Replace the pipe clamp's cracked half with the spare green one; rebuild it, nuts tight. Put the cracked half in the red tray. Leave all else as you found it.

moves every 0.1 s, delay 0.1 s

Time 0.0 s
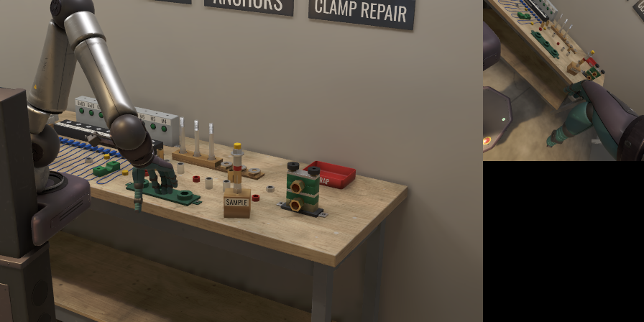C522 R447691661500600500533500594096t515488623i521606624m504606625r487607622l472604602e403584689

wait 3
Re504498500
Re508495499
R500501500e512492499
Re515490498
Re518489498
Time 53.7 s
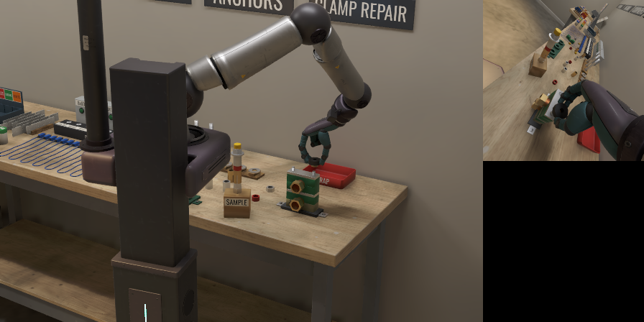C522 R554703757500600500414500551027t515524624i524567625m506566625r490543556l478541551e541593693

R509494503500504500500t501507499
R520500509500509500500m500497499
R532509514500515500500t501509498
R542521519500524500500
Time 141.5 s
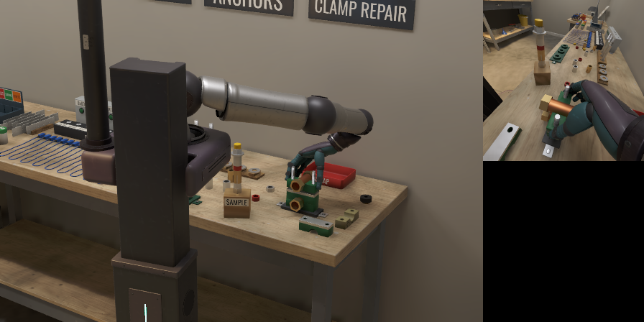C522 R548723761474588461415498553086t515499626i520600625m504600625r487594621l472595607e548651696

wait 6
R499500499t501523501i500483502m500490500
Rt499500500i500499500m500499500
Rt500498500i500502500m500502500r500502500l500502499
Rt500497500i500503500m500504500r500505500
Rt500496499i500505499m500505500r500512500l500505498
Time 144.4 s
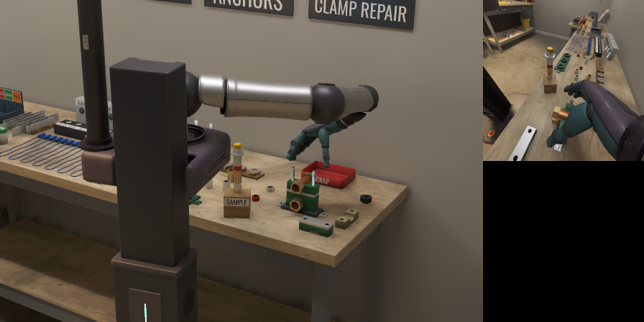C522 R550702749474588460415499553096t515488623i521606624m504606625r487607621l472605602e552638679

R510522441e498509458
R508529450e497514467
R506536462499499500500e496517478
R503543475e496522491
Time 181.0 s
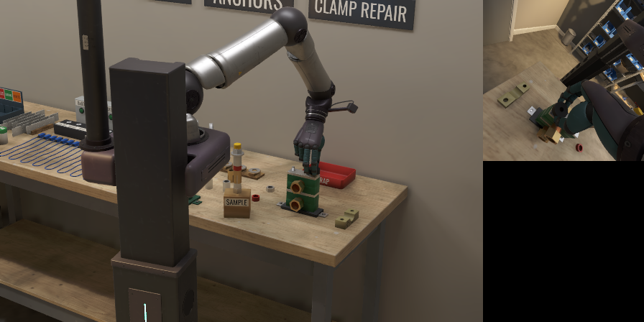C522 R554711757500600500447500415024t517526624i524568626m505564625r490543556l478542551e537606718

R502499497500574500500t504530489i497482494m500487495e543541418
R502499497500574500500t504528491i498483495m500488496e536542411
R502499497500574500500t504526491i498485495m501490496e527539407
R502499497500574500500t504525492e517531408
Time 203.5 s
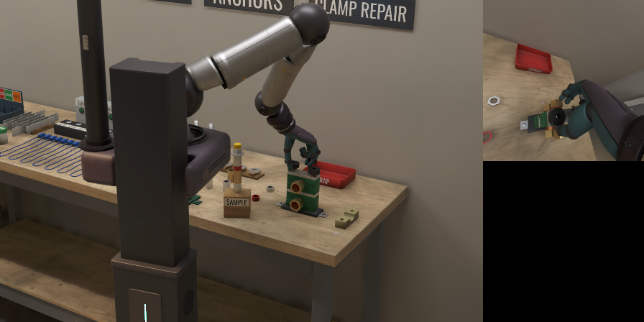C522 R544710767500600500591500542051t506511624i524577625m506577625r490540566l478539560e541593696

R512499521t510504501e499505511
R520499512t508509500e501504503
R525499502t504512500e502502495
R524499490t501513499e503499488
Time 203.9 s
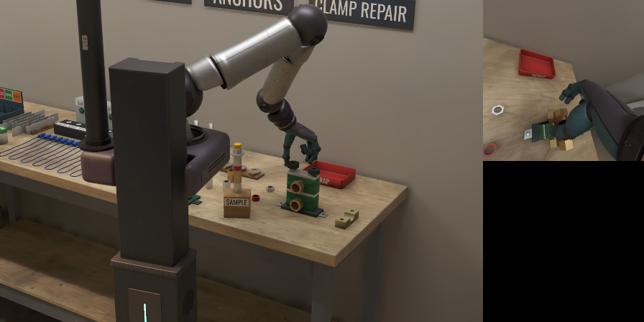C522 R547711773499600500591500542053t521509625i524577625m506577625r490540566l478539560e541595700

R519500481t497511499e503497483
R510500475t493508499e503495481
R498501473t491501500
R487501478t489496501
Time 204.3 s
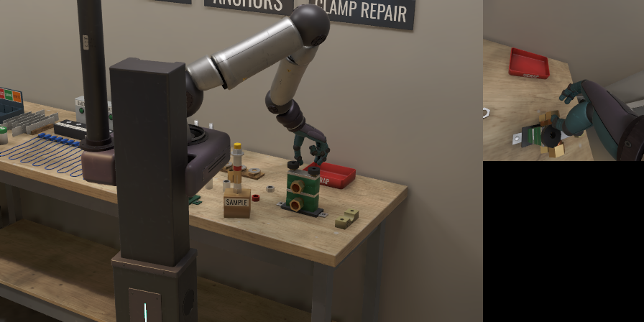C522 R552710769500600500591500541036t522526623i524577625m506577625r490540566l478539560e541594696

R478501485t491491501
R474501497t494488502
R475501508t499487502
R482500517t503489501
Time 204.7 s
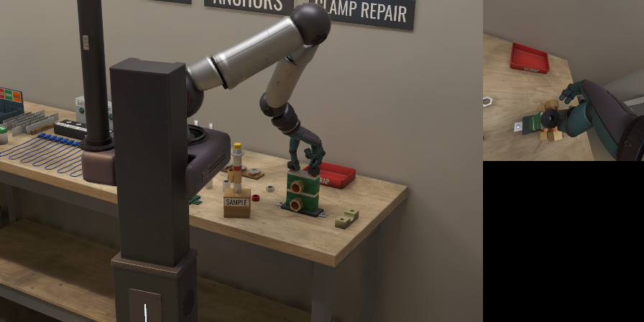C522 R547710764500600500591500542041t508521624i524577625m506577625r490540566l478539560e541593694

R490500523t507493501e499508518
R502499524t510498501e500508514
R512499521t510504501
R520499512t508509500
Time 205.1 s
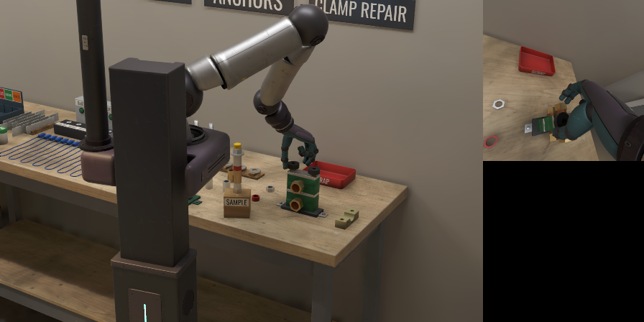C522 R544711772499600500591500542058t514504625i524577625m506577625r490540566l478539560e541595700

R524500502t504512500
R524500490t501513499
R519499481t496512499
R510500475t493509499
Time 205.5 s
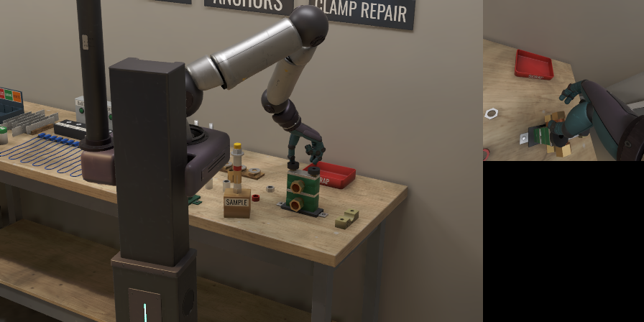C522 R550711772500600500591500542043t525519624i524577625m506577625r490540566l478539560e541595698

R499500473t491502500e503497482
R487501477t489496501
R479501485t491491501
R474501497t494488501
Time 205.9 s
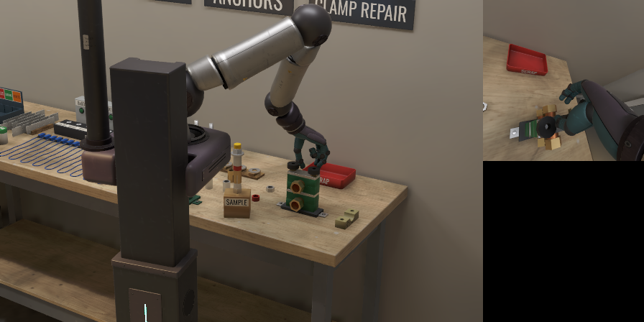C522 R549711764500600500591500542036t512526623i524577625m506577625r490540566l478539560e542594693

R475501508t499488501
R481500517t502489501
R488500523t506492502
R492499524t509498502e498507518
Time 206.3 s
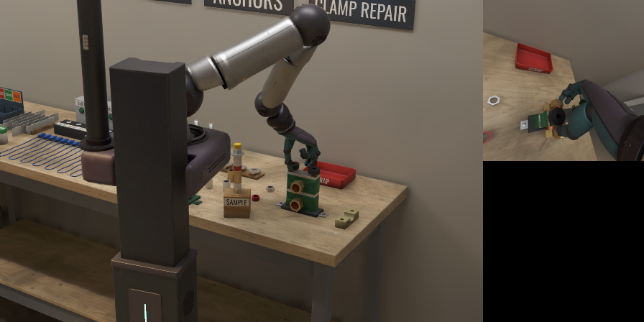C522 R543711768500600500591500542053t506509624i524577625m506577625r490540566l478539560e541594698

R493499520t511503501e498507515
R491498507t509508500e499503507
R489498492t503506500e499498499
R492497480t499504500e500494490
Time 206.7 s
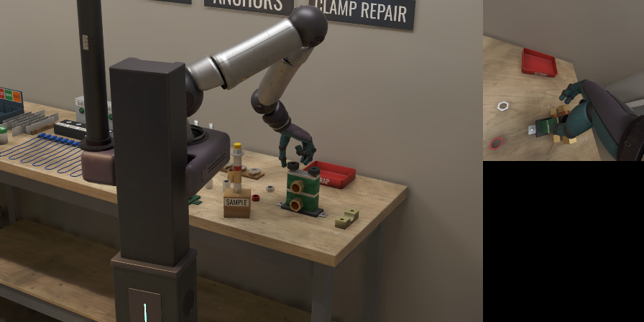C522 R541711772500600500591500542048t517514625i524577625m506577625r490540566l478539560e541595701

R496497476e501494485
R500498481
Rt499501500
R500499495
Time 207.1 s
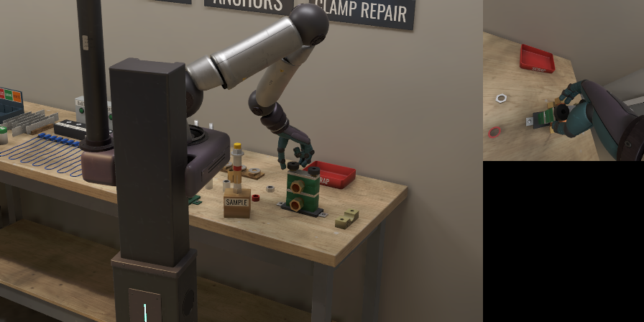C522 R540710766500600500591500542046t516516625i524577625m506577625r490540566l478539560e541594697

hold
hold
hold
Rt500506500i499494500m500494500
R499499499500501500500t500512500i499488500m500488500
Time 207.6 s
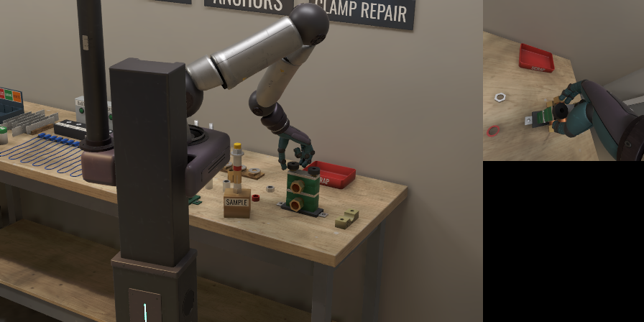C522 R540710765500600500591500542043t515517625i524576625m506576625r490540566l478539560e541594697

Rt500512500i500488500m500488500
R499499499500502500500t500506498i500497499m500497499
R499500500500507500500t502520493i499492497m500493496r500500498l501500498
R499500500500514500500t504537485i497483494m499485493r500500497
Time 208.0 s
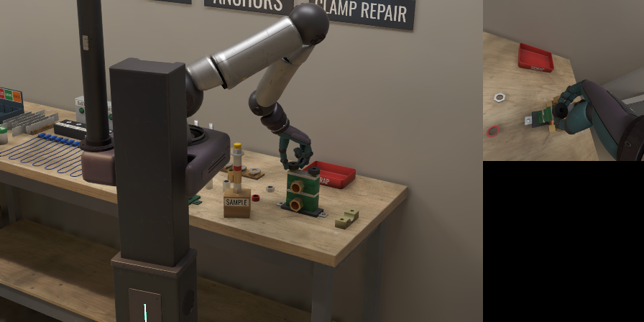C522 R540710765500600500591500540029t515524625i524569625m506568625r490540566l478539560e541594697

R500499500500526500500t506544478i497477492m499480491r500500497l501500497
R501498500500538500500r500500497e498513525
R501498500500552500500t507544478i497476491m499480491r500500497l501500497
R501498500500563500500t508544478r500500497
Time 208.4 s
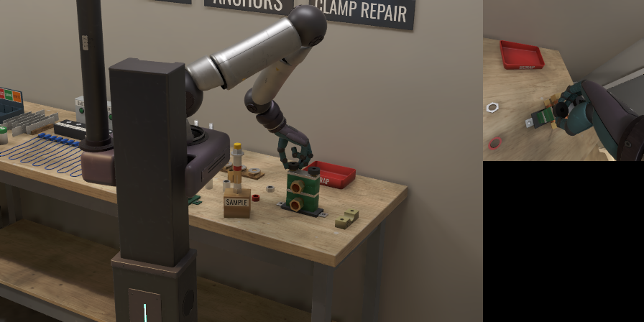C522 R540711765499600501599501513025t513527624i524567625m506566624r490540562l479539556e540596702

R501498500499570499500r500500497l500500498e497529536
R500499499499573499500i497478492m501483492r500501497l500500498
R500499499499574500500t511542480i497479493m502484493l500500498
R500499499499574500500t511540481i497480493m502484493r500501498l500501498
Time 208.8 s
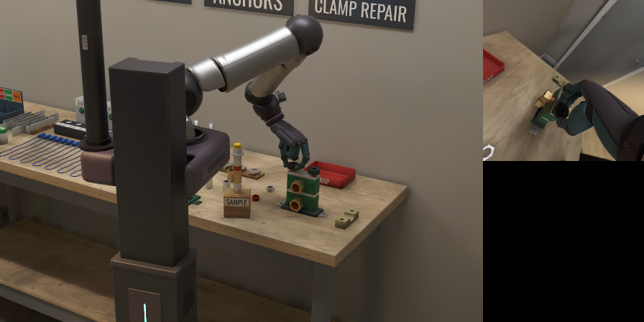C522 R540711765500600501576501435024t511527624i524566625m504565624r490541558l479539553e539606714

R500499499499574500500t511539483i497481494m501485494r500501498
R501499499499574500500t511537484i497482494m500485494l500501499e505531505
R501499499500574500500t510535485m500486494r500501499l500501499
R501499499500574500500t510534487i497482494m500487495r499502499l500501499
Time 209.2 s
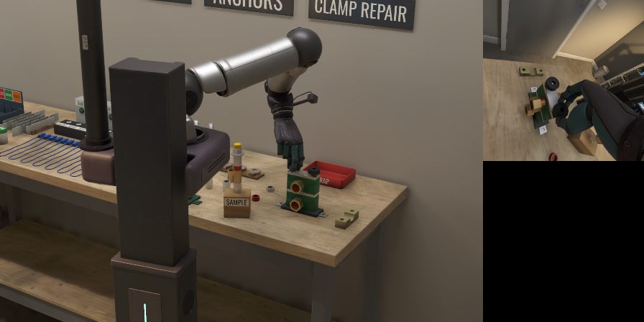C522 R539711765500600501506501400024t513527624i524567625m506566624r490542556l478541551e541615717

R502499499500575500500t509533487i497483494
R502499498500575500500l500501500
R502499498500575501500m500488495
R502499498500575501500t508534486i497481494m500487495
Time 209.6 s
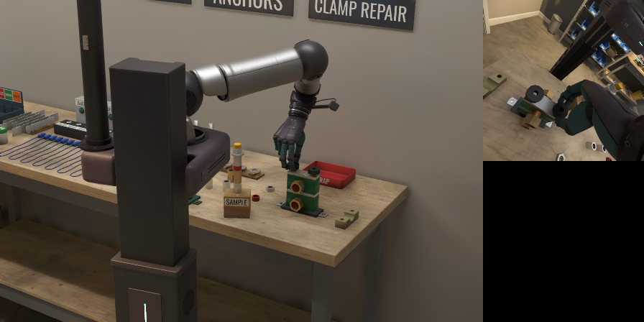C522 R539711766501600501433501426025t514526624i524567625m506566624r489543556l478542551e545620710

R502499498500575501500t509536485i496481493m500486494
R501499497500574501500
R501499497500574501500e514501429
R501499497500575501500t508537484i498479493e511502425
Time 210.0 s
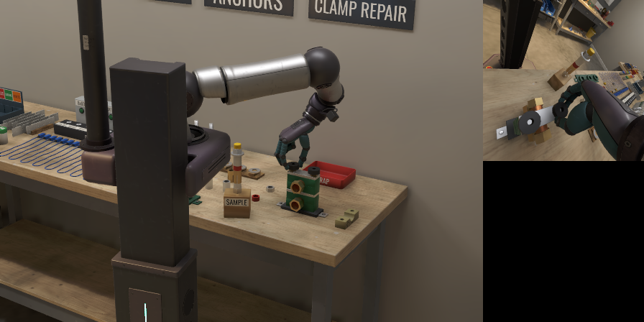C522 R540711766501600500401501487025t515527624i523568625m506565624r489543556l478542551e549621698

R501499497500575501500t508539483m500485494e506501423
R500499497500575501500t508539482i497478492m500484493
R499499497500575501500
R499499497501574500500t508538483m499485494
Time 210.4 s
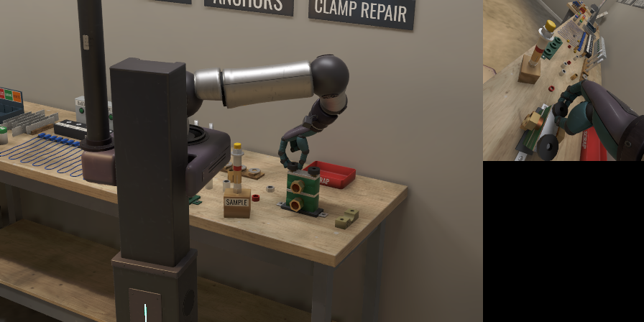C522 R540711766501600499422501562025t515527624i523568625m506565624r489543556l478542551e552620676

R498499497501568500500
R497499498501559500500
R498499498501546501500
R498499498501533500500
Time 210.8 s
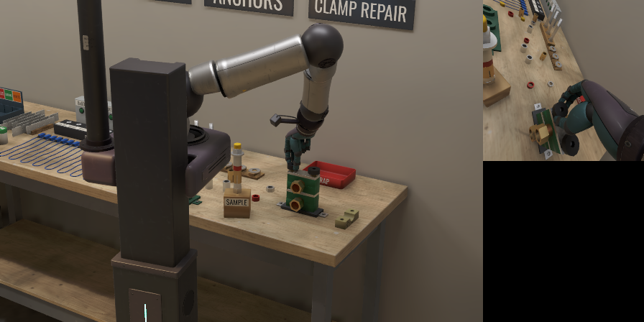C522 R540711765500600499481501598024t516527624i522568625m505565624r489543556l478542551e547601674

R498498498501520500500
Rt506539482
hold
hold
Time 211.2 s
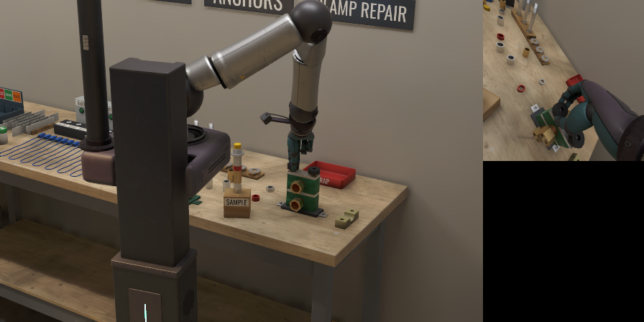C522 R540711765499600500504500600024t515527624i522568625m505565624r489543556l478542551e541589684

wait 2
Rt503521494i499488497m501492497
R498499500500501500500t501500500i500499500m500499500
Rt500498500i500502500m500502500
R498499499t500497500i499504500m500504500
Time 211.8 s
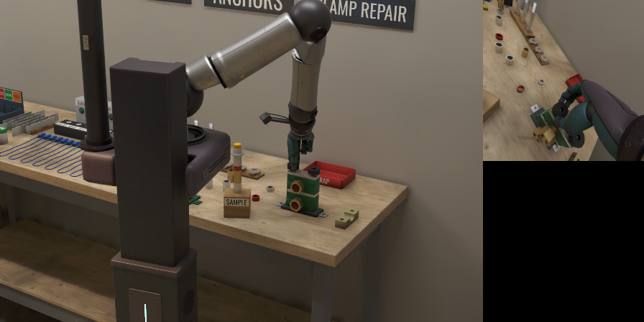C522 R540711765499600500505500600027t515525624i523569626m505566625r489543556l478542551e541588685

Rt500490500i500511500m500511500r500499502l500499501
Rt501489500m501512500r501497504l501498505
Rt500494500i501503500m501507500r500499505l501499503
Rt500499500i501499500r500499503l501499505
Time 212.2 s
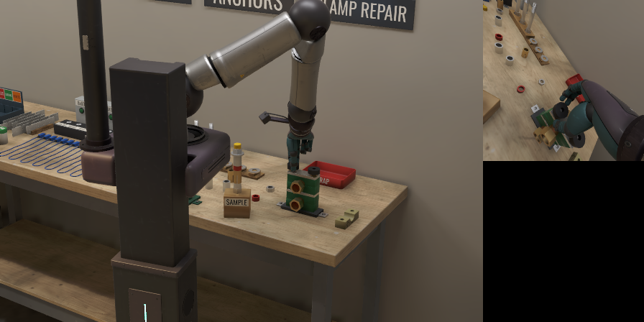C522 R540711765499600500505500600045t515517624i522578626m505576625r490542558l478541553e540588685

Rm501499500r500500502l501499504
Rt500501500r500500502
Rt500501500r500500502l500500502
Rr500500502
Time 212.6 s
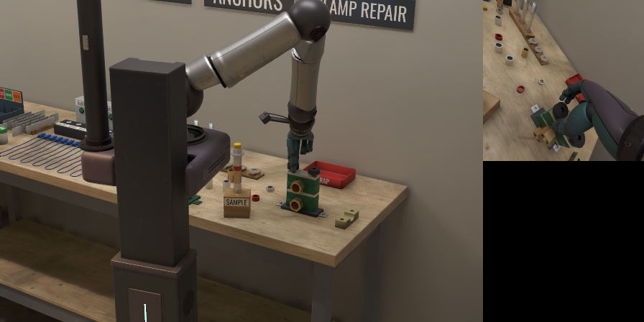C522 R540711765499600500505501600046t515516624i523578626m506577625r490541563l478540559e540588685

Rr500500502l500500501
Rr500500502
hold
R499499499500497500500r500499501
R499499499500491500500r500499501
R499500500500481500500
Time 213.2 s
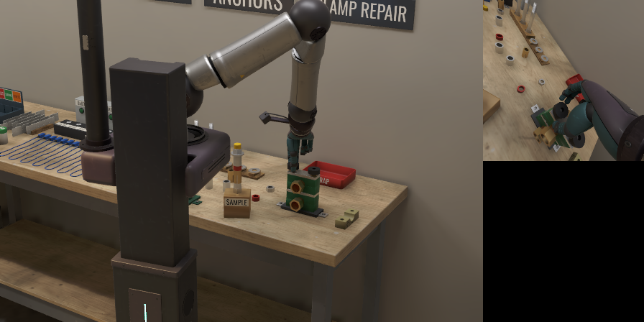C522 R540711765499600499502501600046t515516624i523578626m506577625r490540566l478539559e541590683

R499500499500468500500
R500499499501458500500
R502498499501451500500
R502498499501448500500
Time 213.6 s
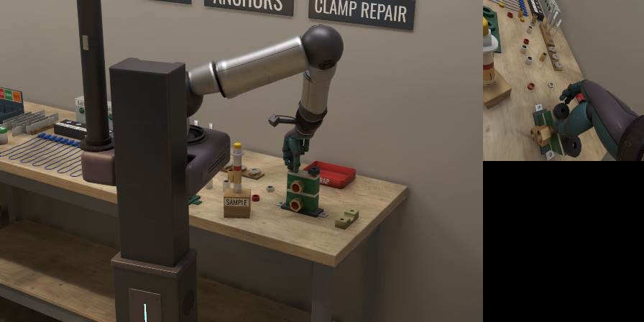C522 R540711765500600499463501593046t515516624i523578626m506577625r490540566l478539559e549608670

R501498499501447500500
R499499498501447500500
R498499498500447500500
R498499498500453501500
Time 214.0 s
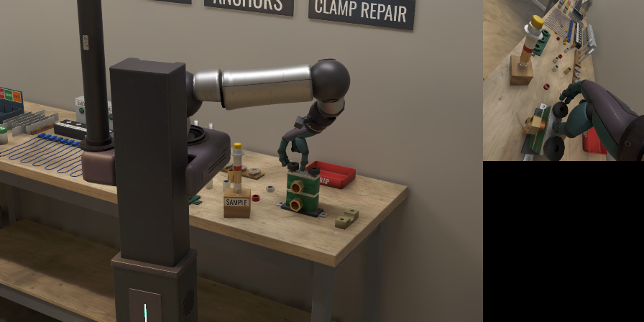C522 R540711765501600500418501558046t515516624i523578626m506577625r490540566l478539559e552623673

R498499499500463501500
R498499499500475501500
R499499499500486500500
hold
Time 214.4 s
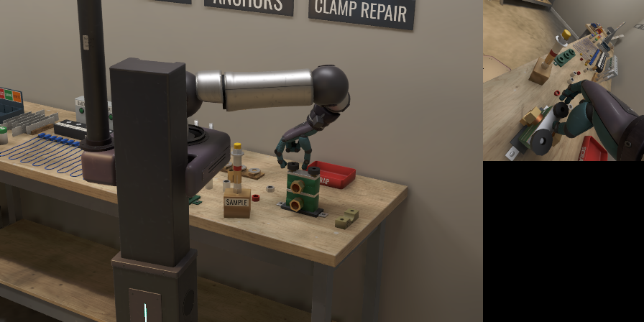C522 R540711765500600500404500529046t515516624i523578626m506577625r490540566l478539559e552627680

hold
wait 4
R498499500
hold
hold
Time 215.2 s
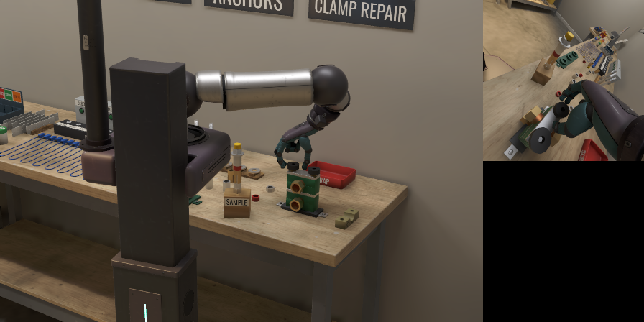C522 R540711765500600500403500526046t515516624i523578626m506577625r490540566l478539559e552627681

Rt500512500i500488500m500489501
hold
R499499499500501500500t500511500i500489500m500489500
R499500499500502500500t500499499i500498499m500498499
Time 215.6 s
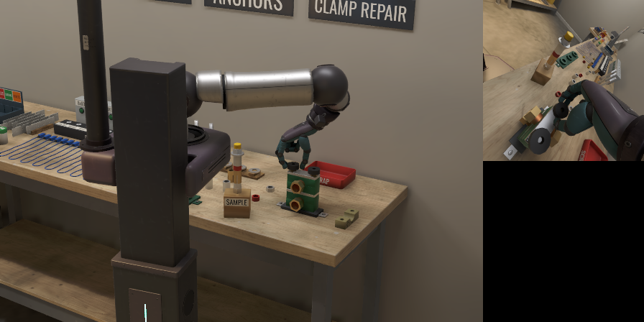C522 R540711765500600500403500526029t515524625i524569626m506569626r490540566l478539559e552627681

R499500499500507500500t502517495i499490497m499491496r500501499l501500499
R499500499500514500500t504535486i498482493m499483492r500500497l501500497
R499499499500526500500t506546477i497476491m499478489
R499499499500538500500t507545478r500500497l501500497
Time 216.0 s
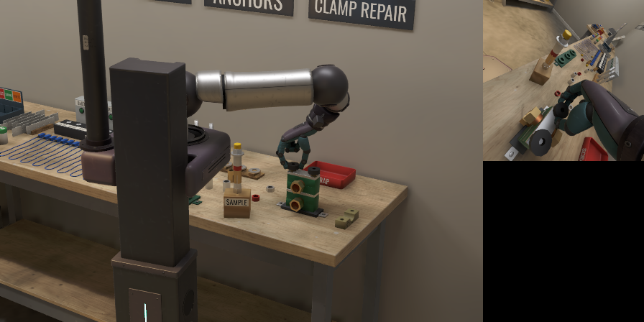C522 R540711765500600500405500532026t514525624i524567625m506567625r490540565l479539558e552627680

R499498499500547500500t509544478i496476491m499477490r500500497
R499498499500552500500t511544478r500500497l500500498
R499498500500554500500t512542480i495478492m498478490r500500497l500500498
R499499500500554500500t513539483i494481493m498479491l500500498
